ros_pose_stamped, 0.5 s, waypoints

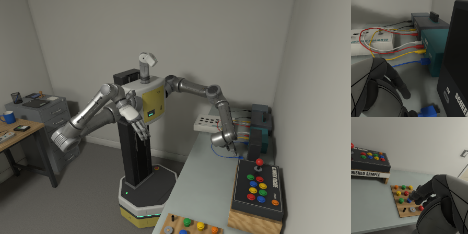R 381 -382 333, 18 18 -97, 94 -33 12, 104, tips 9 -10 133, 25 112 135, 7 113 135, -11 113 131. L 701 109 48, 48 27 -84, 49 -87 0, 11, tips 17 -32 122, 18 -71 124, 7 -46 80, -11 -44 71. Base. Camera 1080 -1024 904, -53 71 -47, 80 60 -1
right_pose: {position: {x: 0.3813, y: -0.3818, z: 0.3330}, orientation: {x: -0.806, y: -0.579, z: -0.126, w: 0.019}}
right_gripper: {position: 0.1037}
right_thumb: {thumb_x: 0.0088, thumb_y: -0.0100, thumb_z: 0.1331}
right_index: {index_x: 0.0249, index_y: 0.1123, index_z: 0.1349}
right_middle: {middle_x: 0.0065, middle_y: 0.1127, middle_z: 0.1353}
right_ring: {ring_x: -0.0114, ring_y: 0.1131, ring_z: 0.1313}
left_pose: {position: {x: 0.7006, y: 0.1092, z: 0.0478}, orientation: {x: -0.927, y: -0.242, z: -0.276, w: 0.071}}
left_gripper: {position: 0.0109}
left_thumb: {thumb_x: 0.0166, thumb_y: -0.0315, thumb_z: 0.1221}
left_index: {index_x: 0.0177, index_y: -0.0709, index_z: 0.1237}
left_middle: {middle_x: 0.0068, middle_y: -0.0465, middle_z: 0.0802}
left_ring: {ring_x: -0.0107, ring_y: -0.0437, ring_z: 0.0711}
base: {forward: 0.0000, left: 0.0000, turn_left: 0.000}

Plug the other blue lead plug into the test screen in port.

right_pose: {position: {x: 0.3812, y: -0.3817, z: 0.3330}, orientation: {x: -0.806, y: -0.579, z: -0.126, w: 0.019}}
right_thumb: {thumb_x: 0.0088, thumb_y: -0.0099, thumb_z: 0.1331}
left_pose: {position: {x: 0.7076, y: 0.1138, z: 0.0322}, orientation: {x: -0.927, y: -0.242, z: -0.276, w: 0.071}}
left_gripper: {position: 0.0111}
left_thumb: {thumb_x: 0.0165, thumb_y: -0.0319, thumb_z: 0.1221}
left_index: {index_x: 0.0178, index_y: -0.0703, index_z: 0.1237}
left_middle: {middle_x: 0.0067, middle_y: -0.0467, middle_z: 0.0806}
left_ring: {ring_x: -0.0107, ring_y: -0.0437, ring_z: 0.0712}
